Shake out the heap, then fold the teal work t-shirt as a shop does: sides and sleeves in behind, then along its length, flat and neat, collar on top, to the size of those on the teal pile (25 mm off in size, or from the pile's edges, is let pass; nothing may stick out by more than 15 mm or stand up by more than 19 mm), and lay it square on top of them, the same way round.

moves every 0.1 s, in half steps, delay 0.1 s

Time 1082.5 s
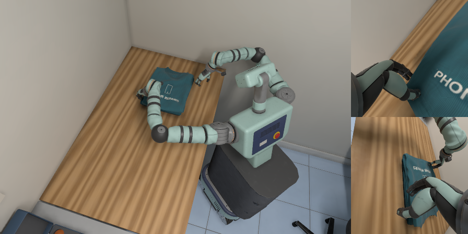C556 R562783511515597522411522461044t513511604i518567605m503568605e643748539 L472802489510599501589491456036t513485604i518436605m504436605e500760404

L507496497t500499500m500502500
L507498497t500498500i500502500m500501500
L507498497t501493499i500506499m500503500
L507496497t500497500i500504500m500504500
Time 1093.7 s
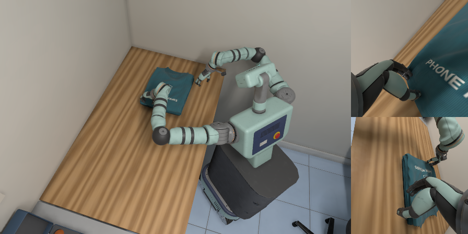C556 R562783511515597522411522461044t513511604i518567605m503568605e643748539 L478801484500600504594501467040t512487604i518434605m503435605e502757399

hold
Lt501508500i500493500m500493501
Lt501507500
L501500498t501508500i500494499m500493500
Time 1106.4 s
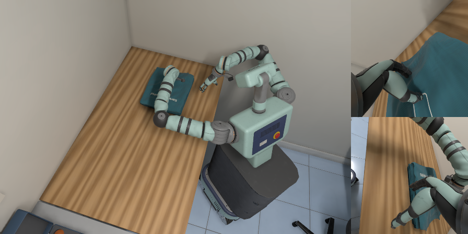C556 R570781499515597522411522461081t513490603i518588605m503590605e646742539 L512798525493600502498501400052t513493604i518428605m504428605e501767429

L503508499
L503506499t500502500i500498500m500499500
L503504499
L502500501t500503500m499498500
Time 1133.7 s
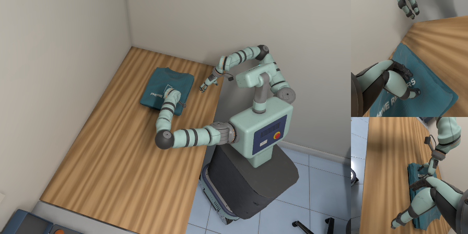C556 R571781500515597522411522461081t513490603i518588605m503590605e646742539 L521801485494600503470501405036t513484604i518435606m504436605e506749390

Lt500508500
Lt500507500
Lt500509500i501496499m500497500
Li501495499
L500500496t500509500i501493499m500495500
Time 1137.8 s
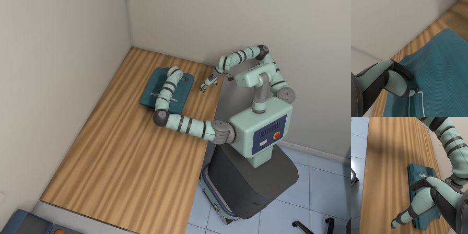C556 R571781499515597522411522461081t513490603i518588605m503590605e646742539 L512798522493600499519501402026t513479604i518442605m504440606e501761428

Lt500501500i500499500
hold
hold
L503502499i500499500
L503506499m500501499
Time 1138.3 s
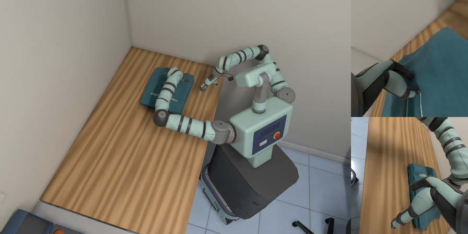C556 R571781500515597522411522461081t513490603i518588605m503590605e646742539 L512799522493600500519501402027t513481604i518441605m504440606e501762428

L503508499i500498500
L503508499t500502500i500496500m500498500
L502504501i500495500
L502500504t500504500i500494500m500497500
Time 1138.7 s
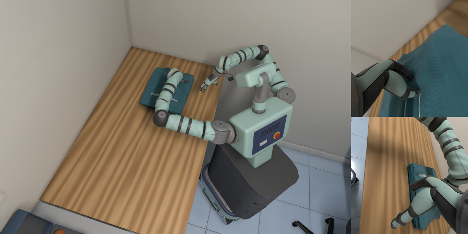C556 R571781499514597522411522461081t513490603i518588605m503590605e646742539 L512801522493600500519501402029t513481604i518440605m504440605e501762428

L501500505t500505500i500492500m500495500
L501500505t500505500
L501498505t500507500i500491500m500492500
L500498504
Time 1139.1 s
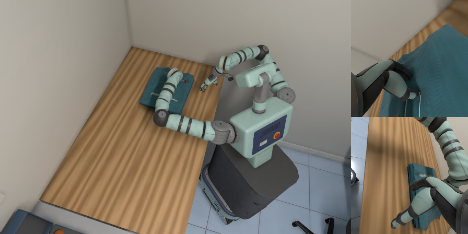C556 R571781499515597522411522461081t513490603i518588605m503590605e646742539 L512801523493600500519501402037t513486604i517436605m504436605e501763429

L500500504t500509500i500489500m500491500
L501500505
L501498505t500509500i501489500m499492501
L501498505t500508500m499493501
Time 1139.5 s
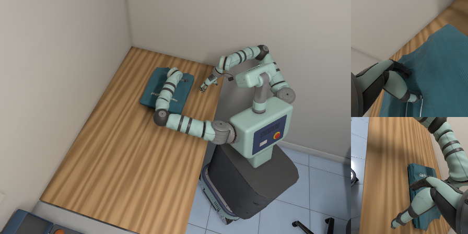C556 R571781499515597522411522461081t513490603i518588605m503590605e646742539 L512801524493600500519501402054t512493604i518427605m503428604e501763430

L501500505t500508500i501492500m500493501
L500500504t501508499i500493499m500492500
L500498504m500493500
L501498505t501506499i500496500m500491500
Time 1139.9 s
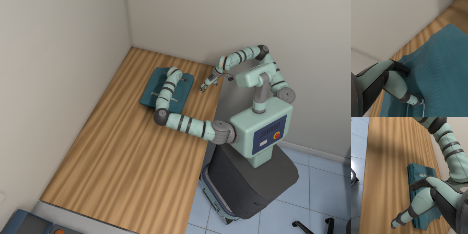C556 R571781499515597522411522461081t513490603i518588605m503590605e646742539 L512801526493600500519501402069t513501604i518418604m503421605e501763431

L501498505i500498500
Lt500505500i500500501m501493500
L502498504i500503501
L501498505t500504500i500501501m501496500
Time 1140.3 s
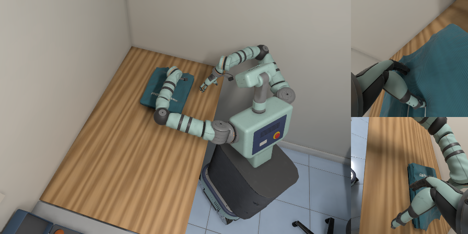C556 R571781499515597522411522461081t513490603i518588605m503590605e646742539 L511801527493600500519501402078t513506604i518417605m504415605e502763432

hold
L501498503t501504499i499497500m500495499
L501498505t501503500
L501498505t501501500m499498500
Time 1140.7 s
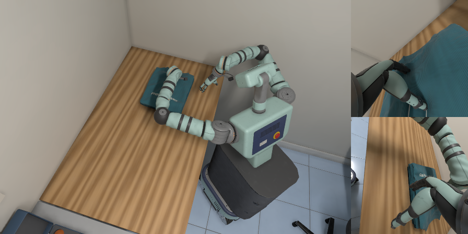C556 R571781500515597522411522461081t513490603i518588605m503590605e646742539 L511801528493600500519501402081t513510603i517415605m504411604e502764433

Lt500499500i500499500m499500500
L503494499t500499500i500501500
L503478499t500488503i500509501m500507501
L503460499t500481504i500514501m500510501
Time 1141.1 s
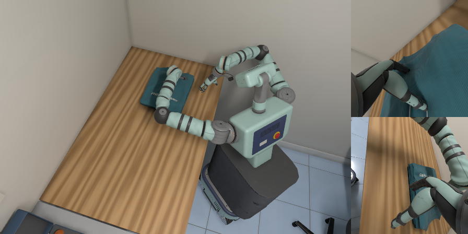C556 R571781500515597522411522461081t513490603i518588605m503590605e646742539 L511800528493600500519501402081t513508604i517418606m503412605e502763433

L503452499t500485503i500510501
L501454498t500495501i500503500
L503470499t500511498i501489499m500496500
L504488498
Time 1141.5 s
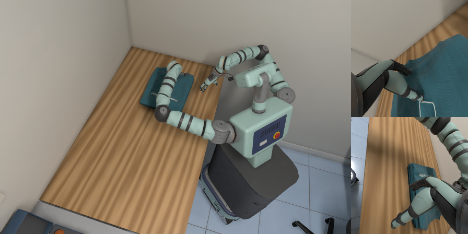C556 R571781499514597522411522461081t513490603i518588605m503590605e646742539 L511791528493600500519501402063t513497606i517424607m503419606e503760434

hold
hold
L499460490500506504500t500503500i500498500m500498500
L495422481500512507500t500503499i500497499m500497499
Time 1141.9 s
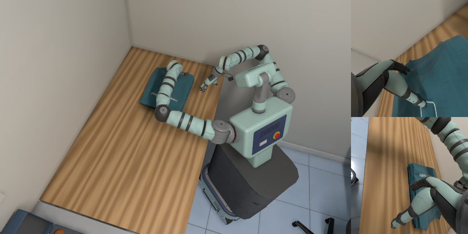C556 R571781500515597522411522461081t513490603i518588605m503590605e646742539 L511790528492600499518501402078t513506605i518416606m503415606e503759434

L493410477499514509500m500498500
L493412477498516511500t500502500i500498500m500497500
L493412477497516510500
L493412477498516508500i500499500
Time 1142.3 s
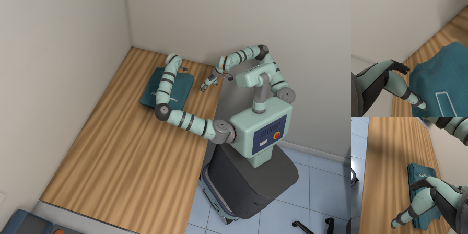C556 R571781499515597522411522461081t513490603i518588605m503590605e646742539 L508769523485599500505501400081t513509604i518412605m503412605e503751431

L492412479499514509500t500501500i500499500m500499500
L493418480499514509500i500498499
L499448486
hold
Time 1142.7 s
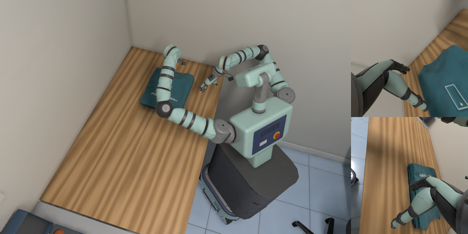C556 R571781499514597522411522461081t513490603i518588605m503590605e646742539 L506753519480598501496501400081t513510603i518414605m503411605e505745431

L503496499499500502500i500497499
hold
L501496494
L497492470
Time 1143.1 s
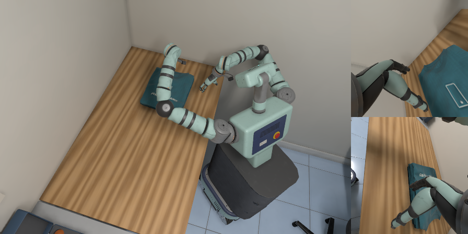C556 R571781500515597522411522461081t513490603i518588605m503590605e646742539 L506753518479598501496500400081t513510603i518412605m503411605e505745431

L491488445
L489484433
L491484437
L496490463
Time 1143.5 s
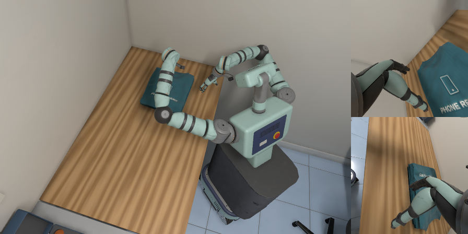C556 R571781499515597522411522461081t513490603i518588605m503590605e646742539 L504751507479598501496501400081t513510603i518412605m503411605e504744422

hold
hold
hold
L495494465
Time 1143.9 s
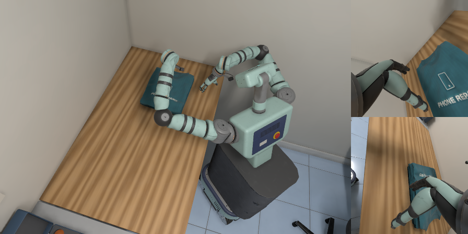C556 R571781500515597522411522461081t513490603i518588605m503590605e646742539 L503751504479598501496500400081t513510603i518412605m503411605e503744418

L488492430
L485490419
L487490427
L493492456
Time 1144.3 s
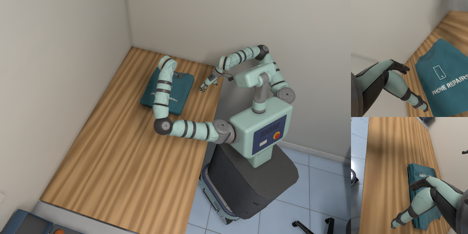C556 R571780499515597522411522461081t513490603i518588605m503590605e646742539 L500749488479598502496501400081t513510603i518412605m503411605e504744402

L501496487
hold
hold
L496494467
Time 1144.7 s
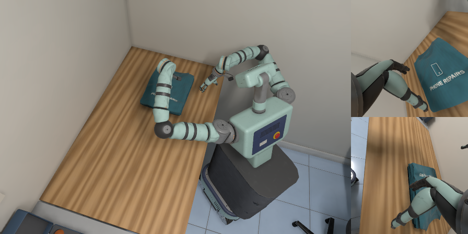C556 R571781500515597522411522461081t513490603i518588605m503590605e646743539 L499749487479598501496500400081t513510603i518412605m503411605e505744401

L490490436
L487490425
L489490433
L496492460
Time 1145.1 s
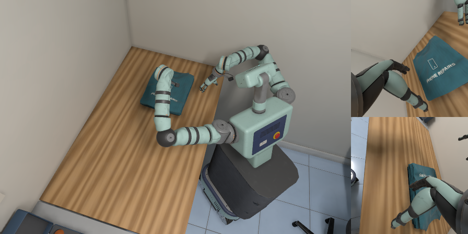C556 R571780499514597522411522461081t513490603i518588605m503590605e646742539 L496748472479598502496501400081t513510603i518412605m503411605e509743387

L500496488
hold
hold
R503476490 L507492481501496498500
